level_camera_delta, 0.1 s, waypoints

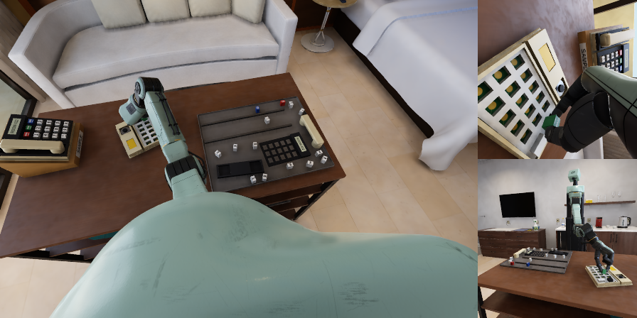R -431 701 610, -15 79 59, -85 20 -49, 8, tips 19 36 148, 21 72 150, 8 54 76, -13 52 68. Base. Head -20 60. Camera 1567, 0 87 49, 100 0 0

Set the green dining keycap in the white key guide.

R500510499500500501492t502512497i502489497m500499501r500500500 B500500500 E501500
